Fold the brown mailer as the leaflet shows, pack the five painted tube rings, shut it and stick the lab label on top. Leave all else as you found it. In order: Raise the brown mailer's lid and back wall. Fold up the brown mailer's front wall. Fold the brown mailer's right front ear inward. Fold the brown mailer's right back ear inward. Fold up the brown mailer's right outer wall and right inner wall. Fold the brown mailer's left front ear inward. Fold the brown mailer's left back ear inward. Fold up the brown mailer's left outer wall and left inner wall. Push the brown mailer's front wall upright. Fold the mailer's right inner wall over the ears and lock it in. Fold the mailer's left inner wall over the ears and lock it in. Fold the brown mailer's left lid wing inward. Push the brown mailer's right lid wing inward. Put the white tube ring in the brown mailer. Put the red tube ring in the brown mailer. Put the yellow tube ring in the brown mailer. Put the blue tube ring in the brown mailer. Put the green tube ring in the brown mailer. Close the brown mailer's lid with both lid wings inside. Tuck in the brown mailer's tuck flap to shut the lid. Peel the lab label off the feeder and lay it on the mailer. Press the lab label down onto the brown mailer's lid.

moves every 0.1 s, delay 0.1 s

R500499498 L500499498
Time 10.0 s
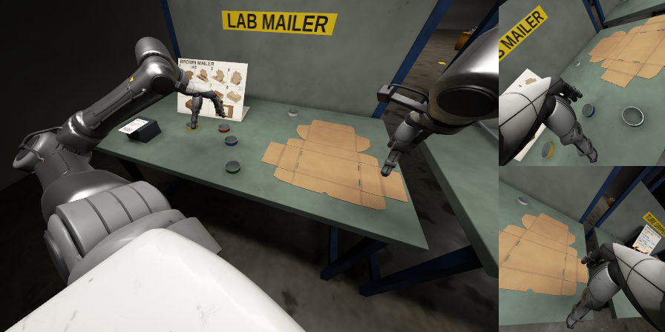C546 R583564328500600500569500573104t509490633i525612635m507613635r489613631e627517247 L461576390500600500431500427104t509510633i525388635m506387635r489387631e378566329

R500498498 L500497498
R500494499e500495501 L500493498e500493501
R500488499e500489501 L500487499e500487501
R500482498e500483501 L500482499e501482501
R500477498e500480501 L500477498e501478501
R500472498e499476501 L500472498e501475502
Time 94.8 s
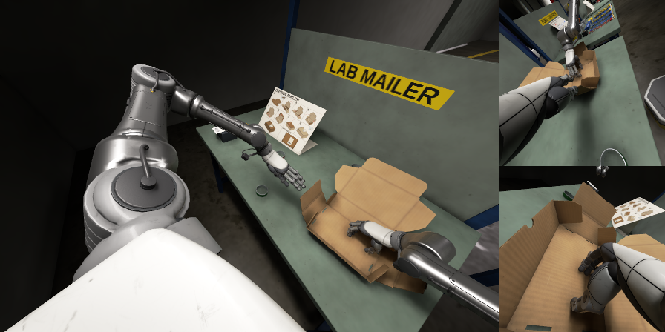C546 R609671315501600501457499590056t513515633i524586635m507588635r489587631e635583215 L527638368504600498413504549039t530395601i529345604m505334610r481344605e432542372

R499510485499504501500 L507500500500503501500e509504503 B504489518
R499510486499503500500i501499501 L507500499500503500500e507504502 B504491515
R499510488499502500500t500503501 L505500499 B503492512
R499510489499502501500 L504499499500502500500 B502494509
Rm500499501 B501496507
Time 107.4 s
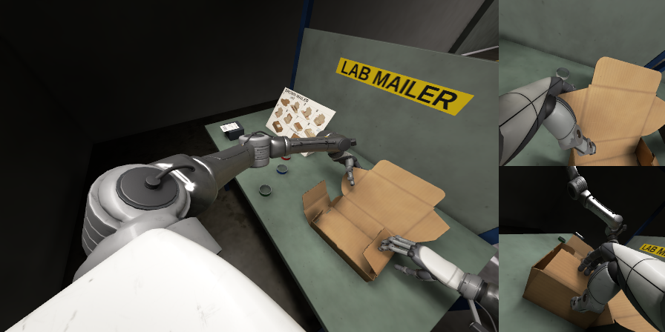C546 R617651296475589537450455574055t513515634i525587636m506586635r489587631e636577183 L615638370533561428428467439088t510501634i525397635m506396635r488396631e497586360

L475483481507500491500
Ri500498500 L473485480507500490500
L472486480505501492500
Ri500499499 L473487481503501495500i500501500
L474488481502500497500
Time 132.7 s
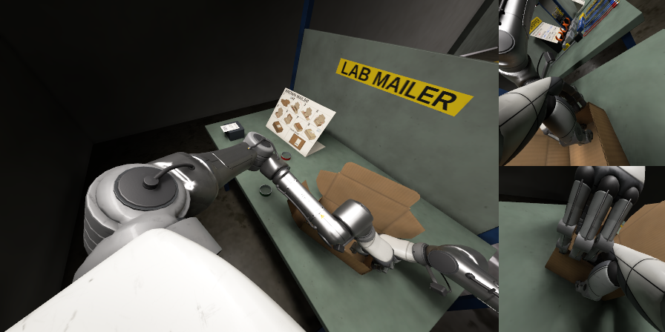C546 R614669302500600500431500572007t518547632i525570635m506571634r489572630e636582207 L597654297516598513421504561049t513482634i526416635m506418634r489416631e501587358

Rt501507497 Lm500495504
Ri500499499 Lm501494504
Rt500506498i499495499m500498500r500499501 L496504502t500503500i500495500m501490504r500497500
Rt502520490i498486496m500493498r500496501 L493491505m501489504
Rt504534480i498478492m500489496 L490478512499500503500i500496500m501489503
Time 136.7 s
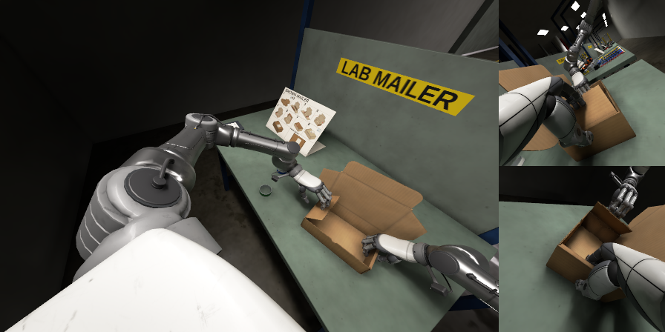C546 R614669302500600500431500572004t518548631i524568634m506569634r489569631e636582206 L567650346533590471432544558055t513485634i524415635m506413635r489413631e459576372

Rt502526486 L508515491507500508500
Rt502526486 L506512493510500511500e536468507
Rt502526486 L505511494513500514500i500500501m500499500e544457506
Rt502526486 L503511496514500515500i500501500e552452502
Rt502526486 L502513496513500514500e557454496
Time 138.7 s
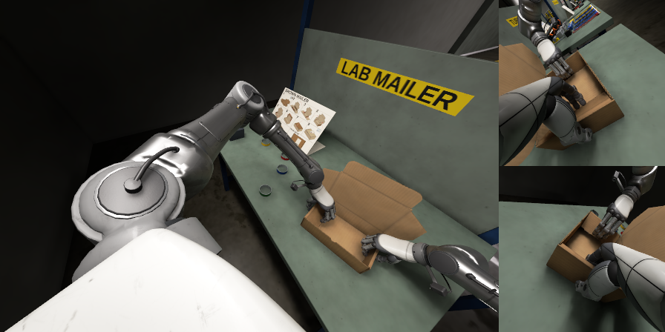C546 R614669302500600500431500572008t518547632i524571635m506571634r489571631e636582206 L571664344500600500428500570050t514479634i525414635m507412635r489417631e492553371

Rt497485502i500509500m500509500r500508500 L500503504t500495499i499506500m500503500
R499493499t496479502i500515500m500512501r500511500 L500503504t500495499i499506499r500502500
R499479500t496479502i500514500m500512501r500511500 L500503503t500496500m500502500
R498465500t498485501i501508501m500508501r500508500 L499503503t499496500m500502500r500502500
R497456500i501501500r500503500 L498503502t499496500r500502499
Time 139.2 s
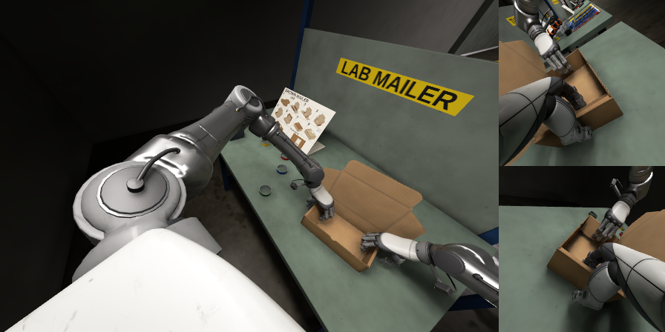C546 R614664302500600500431500572046t514524634i524587635m506585635r489584631e636580205 L571666347500600500428500570042t514476634i525419635m507416635r489419631e490556371

R490457501501502501500i500498500m500500499 L497503501t499496499i500504500m500502500r500503499
R476465505502505502500i500497500m500498500r500498500 L497503501t499496499i500504500
R462476509502508502500t500499500i500497500m500497500 L497503501t499497499m500502500r500501500
R454484512503509502500 L497503501t498497500i500503500r500501500
R452490515503508501500m500498500 L497503501t498498500
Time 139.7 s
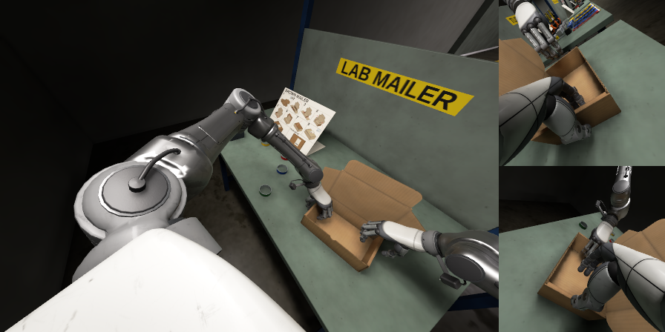C546 R601646306498600504438496579050t513518634i525584635m506585635r489584631e638574203 L570668348500600500428500570035t515472633i525422635m507419635r489421631e489558371

R453495519504505499500 L498503501t500497500i500504500m500501500r500500501
R455499524504503497500 L499503500t500497500m500502500
R457503528504500495500 Lt500496500i500504500m500502500
R459505530503498493500 Lt500494499i500504500m500503500r500502500
R460506530503497493500 Lt500492498i500505499m500503499
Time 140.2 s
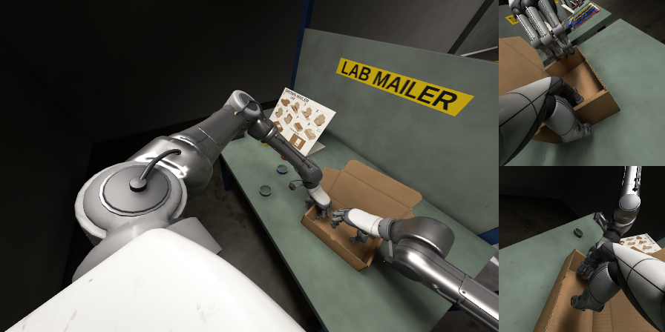C546 R579646319505599509441496581049t513518634i525584635m506584635r489584631e631589217 L570669348500600500428500570031t515470634i525425635m507421635r489421632e489560371

R462506528504498493500 Lt500491498i499506499m500503500r500502499
R467506525503498494500 Lt500490498i499506499m500503500r500502499
R476504518502498495500 Lt500490498i499507499
R488501508502499497500 Lt500489497i499508498m500503499
Lt500488497i499510498m500504499
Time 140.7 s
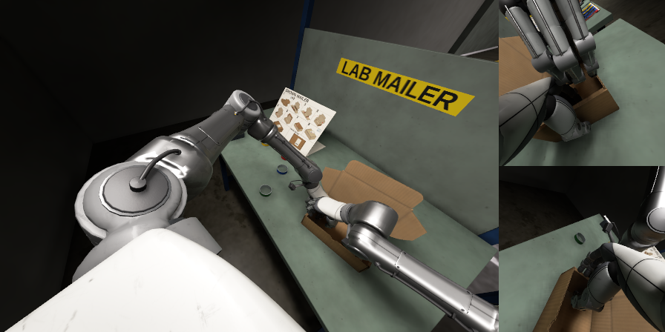C546 R565648330514598513438498579049t513518634i525584635m506584635r489584631e623597231 L570669348500600500428500570025t516467633i524427635m507424635r489424631e490559371

Lt500487496r500501500
Lt500485496i499510498
Lt501484495i499511497m499504499r500501500
Lt501482495i499512497r500501500
Lt501481494i499513497m500505499
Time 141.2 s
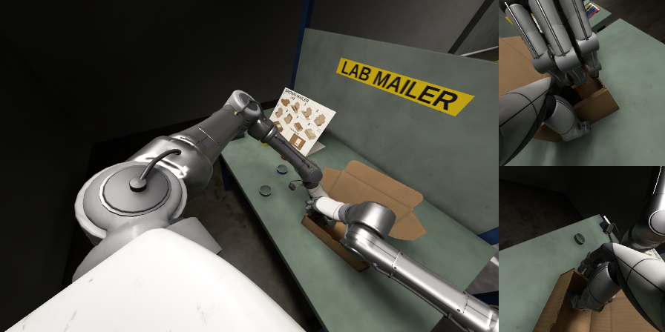C546 R565648330514598514438498579049t513518634i525584635m506584635r489584631e622597231 L570669348500600500428500570023t516466633i524428635m506425635r489425631e490560371

Lt501480494r500502500
Lt501480493i499514496m500506498
Lt501478492i499515495
Lt501477492i498516495m500507498r500502500
Lt501476491i498516495
R500500498 Lt501475490i498516495r500503500
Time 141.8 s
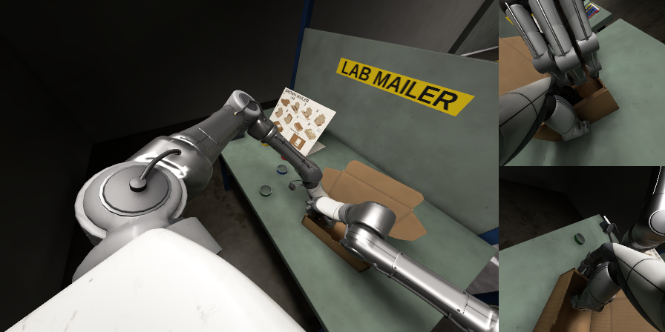C546 R565648330514598513438498579049t513518634i525584635m506584635r489584631e622597231 L570669348500600500428500569021t516465633i525429635m507427635r489426631e490560371

Lt501474490i498517495
Lt501473490m499507498r500503499
R500499499 Lt501472489i498518494r500504499
Lt501471488
Lt501470487i498520493m500508497
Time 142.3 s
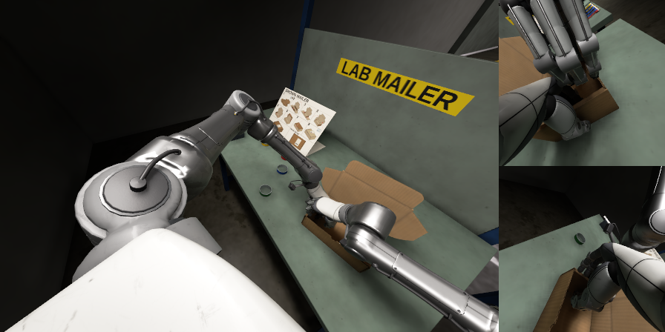C546 R565648330514598513438498579049t513518634i525584635m506584635r489584631e622597230 L570669348500600500428500570018t516464633i524430635m506428635r489428631e490560371

Lt501471487m500508497r500503499
Lt501472487i498520493m500508497r500503499
Lt500473488i498519493m500507498r500503500
Lt499478490i498519493m500506499
Lt499477489i498520492m500507498r500502500
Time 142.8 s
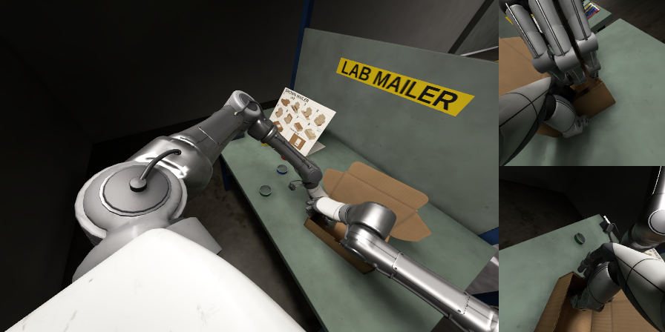C546 R565648330514598513438498579049t513518634i525584635m506584635r489584631e622597230 L570669348500600500428500570004t518454630i523435634m507433633r489432630e490560371

Lt499475488i498522491m499509497r500504499
R501501499501497498500 Lt499473486i499523490
R503502500502493496500e505490504 Lt499472485m500509496
R504503501503491494500 Lt499470484i497523490m500509496r500503499
R504502501504491494500 Lt500468483i491519492m500510496
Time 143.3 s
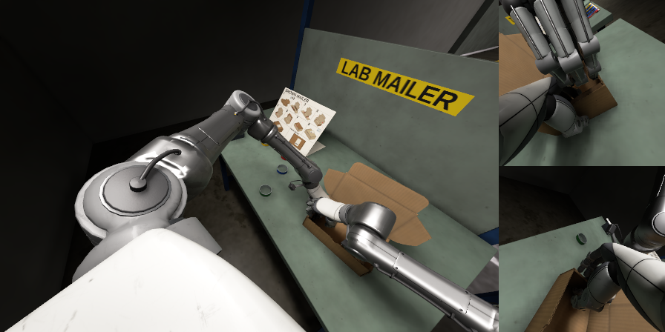C546 R566649330518597517432499574049t513518634i525584635m506584635r489584631e624594231 L570669348500600500428500570003t518457632i532440633m507435634r489432631e490559371

R504502500504491494500 Lt500466482r499505498
R504502499503491495500 Lt500466482
R502502499502494497500 Lt500466481i494524489m499512495
Lt500466481i495525488r500503500
Lt500466481
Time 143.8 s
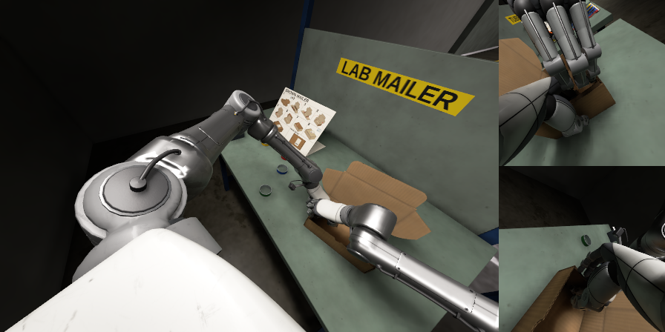C546 R568650331522595524424501565049t513518634i525584635m506584635r489584631e625592231 L570669348500600500428500570003t518455632i526437635m506435634r488434630e489560371

Lt499466481i495525488
Lt499466481r501504499
Lt499466481
R499501499 Lt499466481
R498505500 Lt499466482
R498509500 Lt498466482
R499511500 Lt498466482
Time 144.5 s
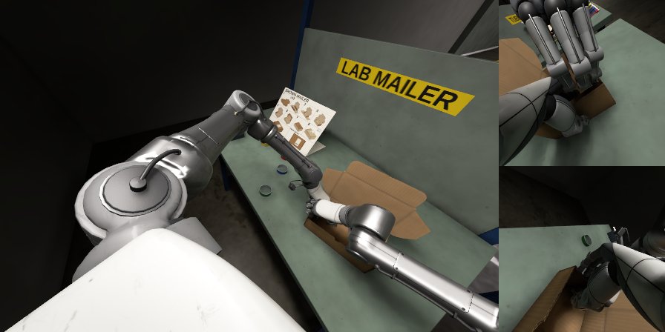C546 R567652331521595524424501565049t513518634i525583635m506584635r489584631e624593232 L570669348500600500428500570003t518456632i527437635m506436634r489435630e489560371

R501512499 Lt498466481
R502512498 Lt498466481
Ri501504502 Lt498466481i494525488
Ri502504502 Lt498466481
Ri502505502 Lt497466481
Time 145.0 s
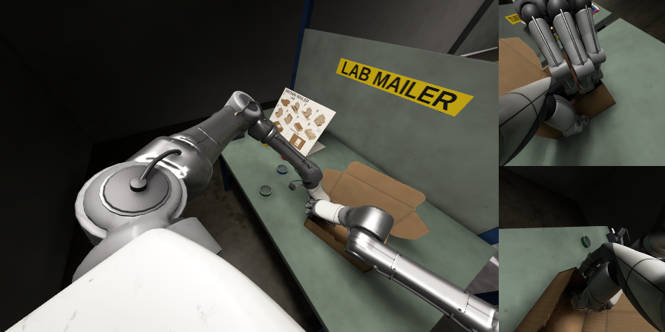C546 R567652332520595526424498565048t513518634i523580634m506584635r489584631e624594231 L570669349500600500428500570003t518456632i526437635m506436634r489435630e490560372

Ri503506502 Lt497466482
Ri503507502 Lt498482492i497513495m500506497r500502499
R502512498 Lt500499500i501500500m500500501r500499500
R502513498i503508502 Lt500501500i500499500m500499500
R502514498i504508502 Lr500499500
Ri504509502 Lt500500499i499499499m500499499r500499500
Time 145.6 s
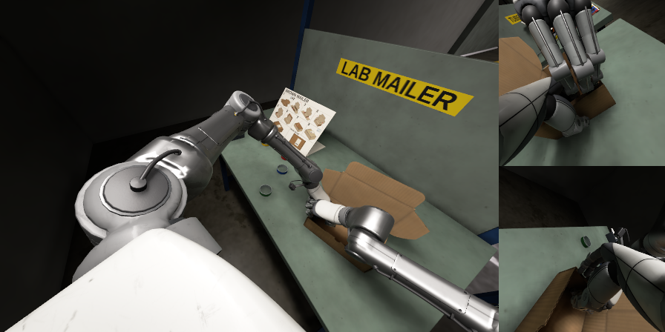C546 R567652332519595526424498565048t513518634i524581635m506584635r489584631e624594231 L570669348500600500428500570007t517458633i527435635m507435635r489434630e490560372

Li500499500m500499500r500498500
Lt500500499i500498500m500498500
Ri505510501 Li500499500m500499500r500499500
Lm500501500r500501500
Ri505510501 Lm500502500r500502500
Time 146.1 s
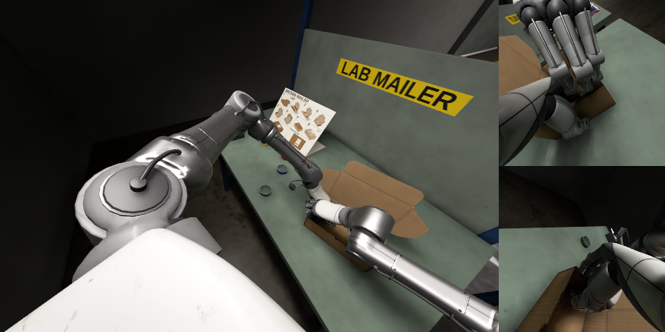C546 R568652333519594527424497565049t513518634i524584635m506584635r489584631e624595231 L570669348500600500428500570010t517460632i526434635m507433634r489432630e490560372

hold
Ri505506501
Ri505503501
Ri504497501
Ri504490501 Lt501497499
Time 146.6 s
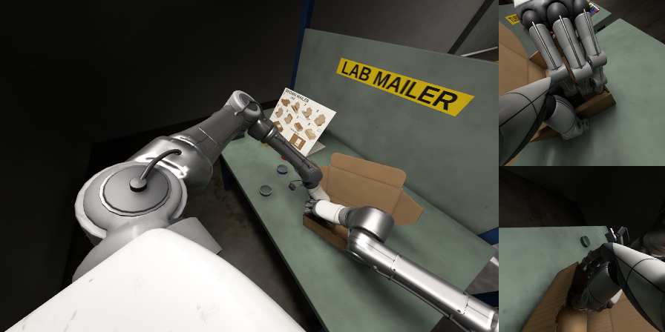C546 R568653332519594527424497565058t513518634i525600636m506584635r489584631e624595230 L570669348500600500428500570011t517461632i526434635m507435634r489434630e490560371

Ri503484501 Lt501496499
Ri503480500 L500499499
R502510496i503478500 Lt501495498
Ri502477499 Lt501495498
Ri502479499 Lt501495498m500501499
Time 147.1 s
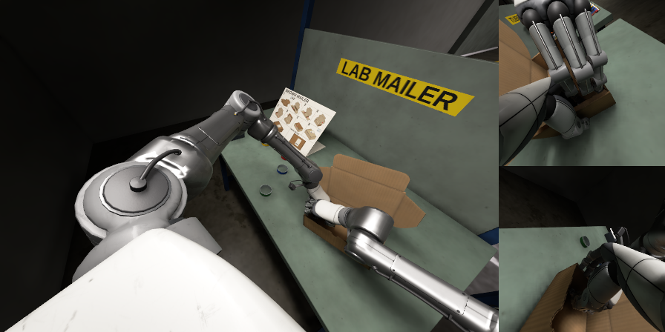C546 R567652333519594527424496565050t513518634i525585635m506584635r489584631e624595231 L570669348500600500428500570008t517458631i526434635m507433635r489433631e490560372

Ri502486499 Lm500502499
Ri501499500 Lt501497499
R501504498498500497500i500503500m500504502 Lt499505502i498500500m500499500r499499500
R502503497i500505501m500505503 Lt499503502i498502500m499500500
R502502497i500506501m501506503 Lt499498500i498504499m500502500
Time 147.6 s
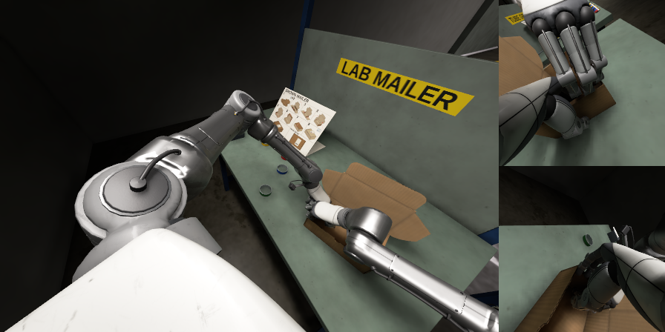C546 R568654332521594525424500565044t513518634i526575635m506581634r489584631e624595231 L570669348500600500428500570011t517460632i525434635m506433635r489432631e490560371

R502501497i501507501 Lt499506502i500499501m500500501
R502501498i500507500m501505503 Lr500500501
R501500498i499506500 Li501497501
R500499498i499505500 Li500499500m500499500
R500498498i499504500
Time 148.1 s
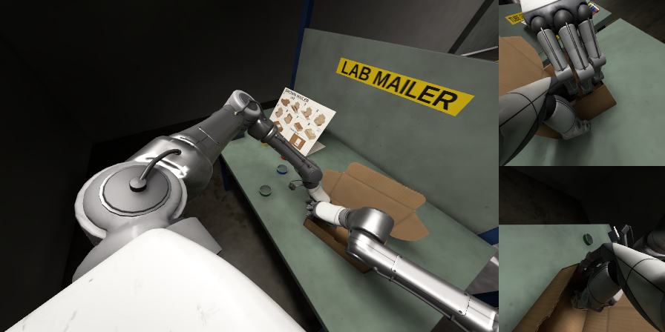C546 R569654331522594525424501565050t513518634i526583635m507585637r489584631e624594230 L570669348500600500428500570017t516466634i525432636m506433635r488432632e490559371

R500497498i499503500m500502500
R500496498i499500500
R500496498m500498498
R500495498i500498500
R500494498m500498499
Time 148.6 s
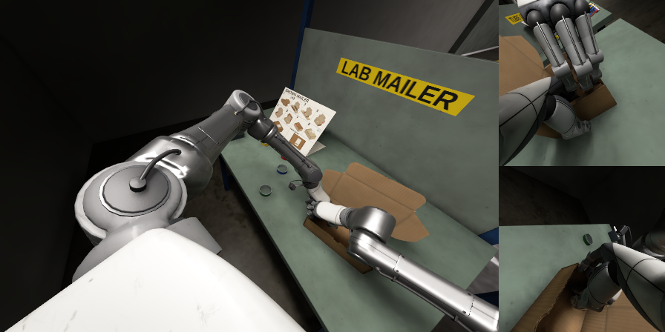C546 R569652330522594524424501565050t513518634i525584635m507585635r489584631e625593230 L570669348500600500428500570017t516466634i525432636m506432635r488432632e490559371

R500492499
R500492499
hold
hold
hold
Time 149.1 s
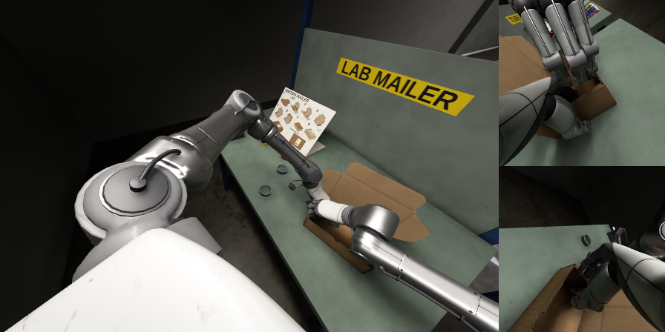C546 R569650330522595524424501565050t513518634i525584635m507584635r489584631e626591230 L570669348500600500428500570017t516466634i525432636m506432635r488432632e490559371

R504489491 Lt500503500i500498500m500498500r500497500
R508480484500501500500 Lt499506500i500494500m500494500r500494500
R513479481500506502500 Lt499509500i500491500m500491500r500491500
R515485483499511503500 Lt498510500i500490500m500489500r500490500
R515492488499515504500 Lt498510500i500490500m500490500r500489500
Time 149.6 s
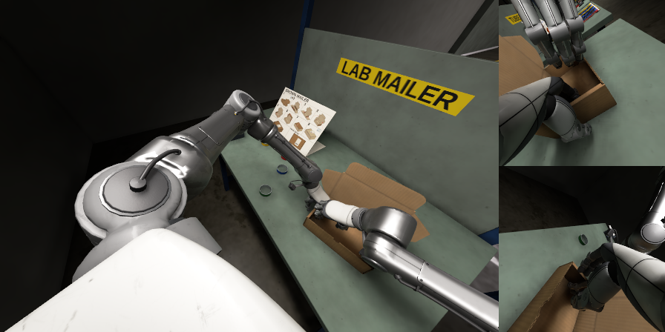C546 R574642324522595522430500571050t513518634i525584635m507584635r489584631e630589223 L570669348500600500428500570036t514475634i525423636m506423635r488423632e489559371

R513498493499517504500
R513501496500518504500
R512502496500518504500 Lm500499500
R512503495500519504500
R512503495499519504500
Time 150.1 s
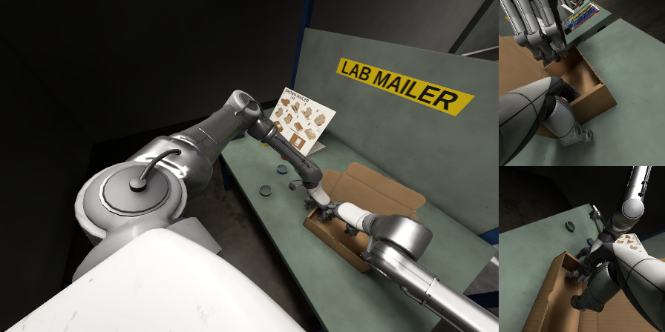C546 R581643321520597514456496590050t513518634i525584635m507584635r489584631e627597216 L570669348500600500428500570049t513482634i525417636m507417635r488415632e489559371

R512503496499518504500
R512502497500518504500 L499497499
R512502496500518504500 L498486498
R512503495500518504500 L497473497
R513502495500518504500e494509496 L496462495e497467504
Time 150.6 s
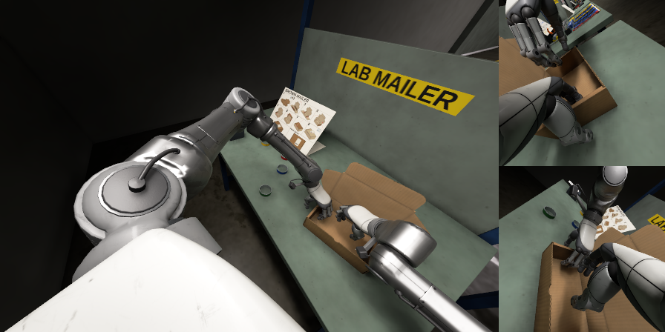C546 R587644319515599507488494599050t513518634i525584635m507584635r489584631e622605211 L570664348500600500428500569049t513482634i525417636m507417635r488415632e488555372

R512502496500518504500 L494458495
R513502496499518504500 L491459503498499498500
R512503496499518504500 L485465512495499495500
R512502496499518504500 L478476525491499492500
R511503496499518504500 L473487536488499489500e441539505
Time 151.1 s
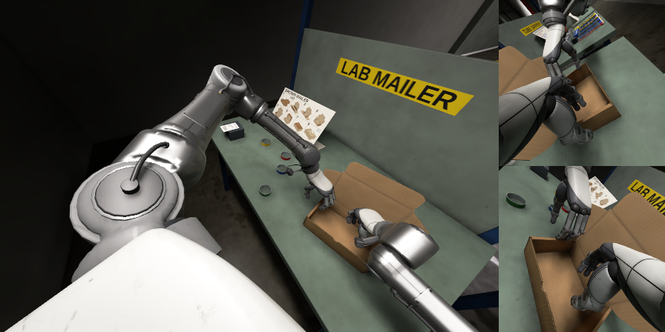C546 R594646317508600502521496598050t513518634i525584635m507584635r489584631e619610210 L564645352507600494428509568049t513482634i525417636m507417635r488415632e473547376

R512503497500518504500 L473493543487498487500e448543500
R512506496500518504500 L479493544487497486500
R513513495499517503500 L493492543489496487500
R511521495499514503500 L508492542490494488500e495545491
R507533497500509502500 L519493540491493490500e513544491
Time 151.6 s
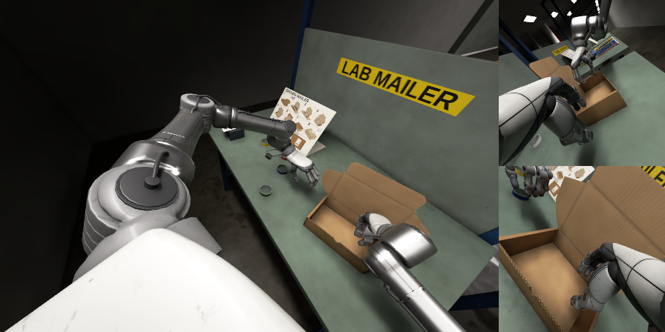C546 R601652315500600500550500587050t513518634i525584635m507584635r489584631e614616209 L559640373530592476429538559049t513482634i525417636m507417635r488415632e456567374

R504541498 L525496536493493492500e524539490
R500542498 L533496530495493493500e536531491
R499536498 L537498521496494494500e543522491
R500528498 L535499507497495496500
R500520498 L528499494499496497500
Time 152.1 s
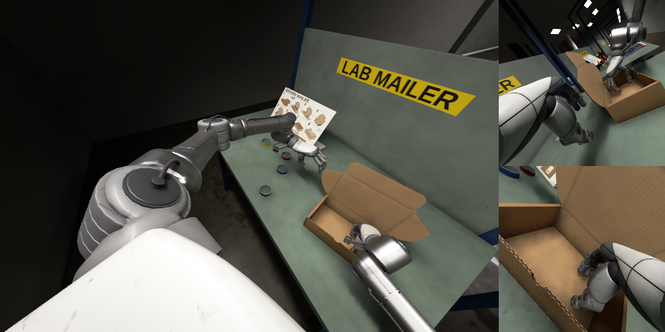C546 R601671315500600500552500585050t513518634i525584635m507584635r489584631e607622206 L575639387542586471429552548049t513482634i525417636m507417635r488415632e471580370

R499511498 L512499482
L496500476500500499500
Rm500499500 L486500476500503500500
Rt500501500m499500500 L482501479500506500500e484499502
Rt500505500i500497500m500499500 L485500478500509500500e492499501
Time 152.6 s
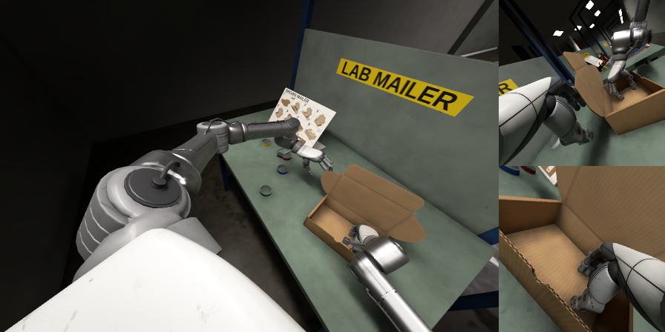C546 R602671316500600500552500585051t513517634i525584635m507584635r489584631e608622207 L575639377543585470431552550049t513482634i524417636m507417635r488415632e465581371

Rt501510499i500495500m500498500 L489501476499512500500e501501499
Rt501512499i500495500m500497500 L497500473499515500500i501499500
Rt501512499 L504500471500516500500
Rt501511499m500499500 L510500473500515500500i502495500
Rt501509499 L510499479500512501500i502493500
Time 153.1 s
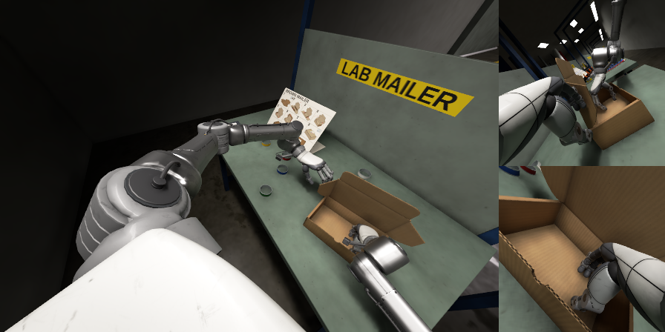C546 R602671315500600500552500585049t513517634i525584635m506581635r489584631e608622206 L572640365536585461443553563047t513482634i524421635m507417635r488415632e468582370

Rt500507500i500497500m500501500 L497498493502504503500
Rt500506500 L481498503505497505500i501496500m500492501e478486507
Rt500505500i500498500 L467498505508491507500m501491502e457478510
Ri500499500m500501500 L461498500509489509500i500499501e450471509
L462499494509489509500i499501500m500499500e455468507
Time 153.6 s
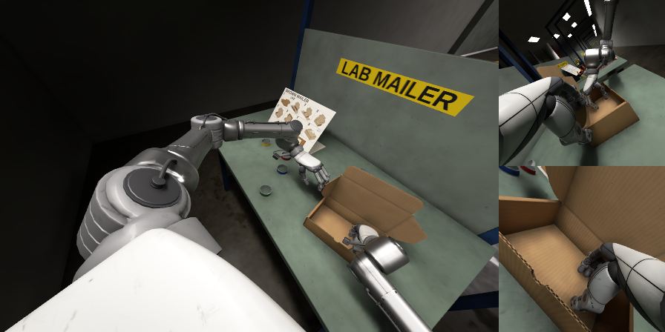C546 R602671316500600500552500585050t513517634i525583635m506582635r489584631e608622207 L562639364529591471436541565052t513482634i526413635m507415636r488415632e457574373

Ri500498500 L469499491508491508500i499503500
Rt500506500i500497500 L482500493505495505500m500502500
Rt500507500i500496500m500499500 L494500497m500501500
Rt500508500 L500500500m500501500
Rt500507500
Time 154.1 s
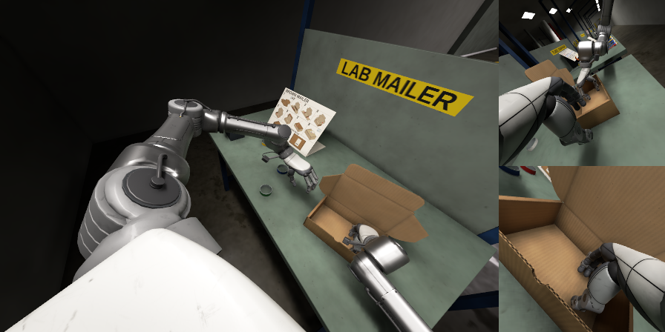C546 R602671316500600500552500585049t513517634i525584635m506582635r489584631e608622207 L553639362524595480428531562050t513482634i525416635m506416636r488415632e447565374

Rt500507500
Rt500506500i500497500m500501500
Rt500505500i500498500 L501499499
Rt500504500 L502499499
Rt500503500i500499500
hold
Rt500504500i500498500
Rt500506500i500497500
Rt500507499m500499500
hold
Rt500507500
hold
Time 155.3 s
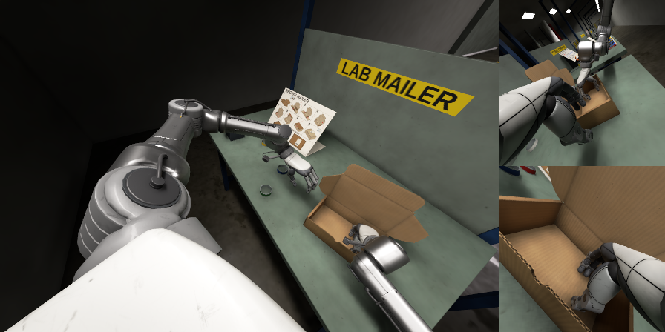C546 R602671316500600500552500585049t513517633i525584635m506582635r489584631e608622207 L553639362524595480428531562050t513482634i525416635m506416636r488415632e448565374

R499502498
R499489498t500506500
R499471499t500503500i500497500e510490503 L502500494501496502500
R499454498t499496500i500502500m500501500 L503499485502490504500
R501450495501498500500m500502500 L504499478503486505500
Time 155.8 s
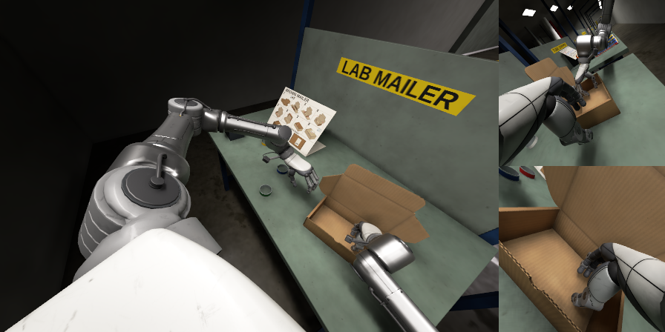C546 R601661315500600500552500585044t514522634i525581635m506582635r489584631e610619206 L553640359522596482423528557050t513482634i525416635m506416636r488415632e446562373

R503462493501496500500m500502501 L504499480503487504500
R502482496 L503499488502493502500
Rt500499500
R500500500
hold
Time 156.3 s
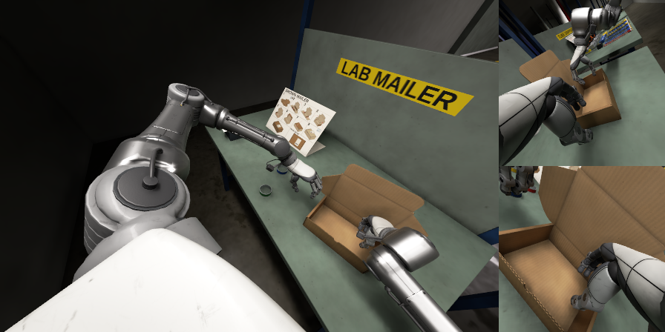C546 R602652314500600501549499587049t513518634i525583635m507584636r489584631e614616207 L555640355520597487416524549050t513482634i525416635m506416636r488415632e448555375

hold
hold
R502492497501498500500 L501499493501496501500
R504486495501496500500 L502499489501493502500
R506487492501494500500 L503498489501491503500e508486502
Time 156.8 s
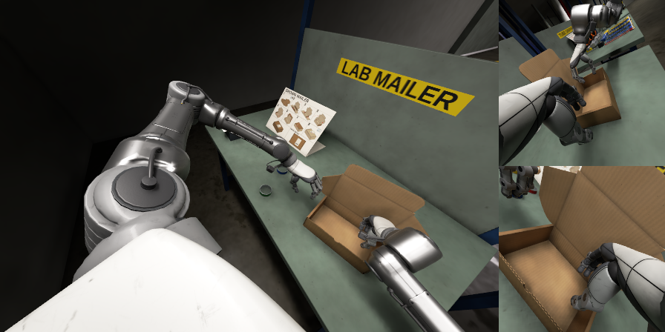C546 R603649313500600502547498588049t513518634i525583635m507584636r489584631e616614205 L555640354519597489413522545050t513482634i525416635m506416636r488415632e450551375

R507493490502492501500 L503498485501492503500e502502500
R508496489503491501500 L503499480500493503500e494521498
R509496488503490500500 L503500480501491502500e488537495
R512498484504486500500 L504501480502487503500
R515497482505483501500 L506500479502484504500
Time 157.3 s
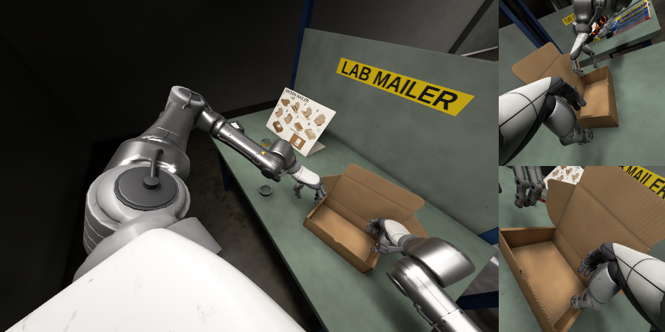C546 R607646308499600506530494595049t513518634i525583635m506584636r489584631e621608194 L557639346514599493406516530050t513482634i525416635m506416636r488415632e446562374

R517497480505482501500 L509501477502482505500
R518497480505482501500 L511501478502482505500
R518498481505481501500 L514502480502482504500
R517498482505481501500 L516503483502482504500
R517497482505481501500 L519504485501482504500
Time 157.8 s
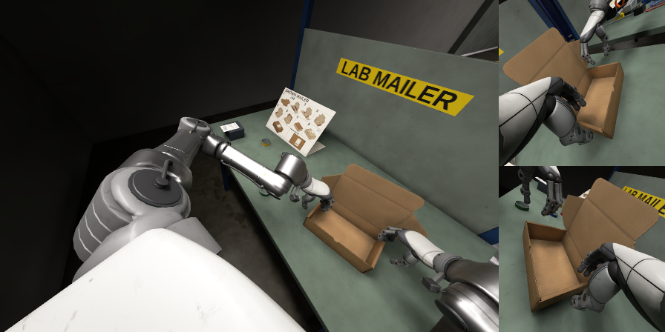C546 R616645299495599514497486599049t513518634i525583635m506584636r489584631e629592180 L563640336507600499400507498050t513482634i525416635m506416636r488415632e452583369

R517497483505481501500 L522504488501482503500
R517497483505481501500 L524506489501482503500
R517497483505482501500 L525507490500482503500
R518497484505482501500 L526507491500482502500
R517496485505482501500 L525510492500483502500
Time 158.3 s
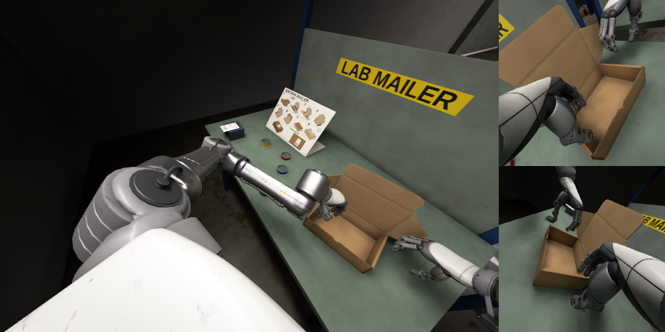C546 R625645291489597521465477591049t513518634i525583635m506584636r489584631e637569177 L575644331502600500406502466050t513482634i525416635m506416636r488415632e470597362

R517495486505482501500 L521520496500486502500
R519494488506483502500 L517532500501491502500e521518483
R526492493508487504500 L511542504501495501500e510517485
R534491500510492506500 L506545507e502516487
R537491510511499507500 L502542507e498515488
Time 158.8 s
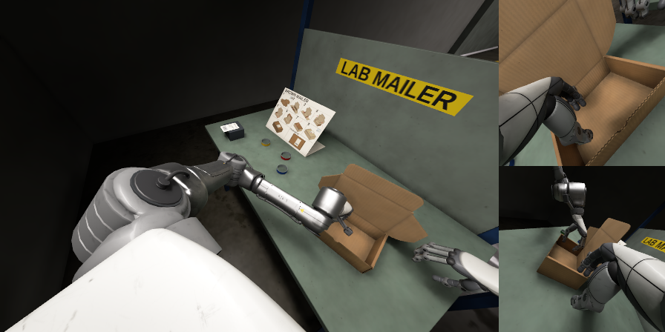C546 R638641287479593530446463576049t513518634i525583635m506584636r489584631e635575177 L583661332499600500412499452050t513482634i525416635m506416636r488415632e479606354

R537492520510505508500 L501535505e498513490
R533494530508507506500 L499528502
R524496535506507504500 L498520500
R503497532504505502500e499509527 L498510500
R485499523502503501500e499505512
